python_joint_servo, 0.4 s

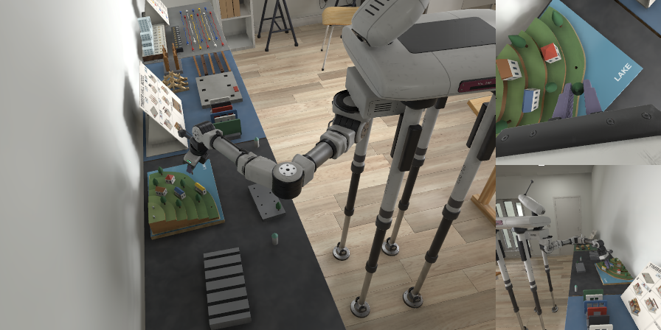R joints -48 92 87 101 -82 -70 -25, 833 -71 101, 37 -21 -90, -50 -87 0, 18. Torso joints 590. Base. Camera 637 1021 1084, -2 -74 -68, -99 10 -8
arm.servo_j([-0.836, 1.606, 1.516, 1.762, -1.437, -1.213, -0.437])
arm.gripper.move(0.018)
torso.move(0.590)
base.move(0.000, 0.000, 0.000)

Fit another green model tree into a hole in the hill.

arm.servo_j([-0.722, 1.584, 1.549, 1.640, -1.346, -1.204, -0.564])
arm.gripper.move(0.001)
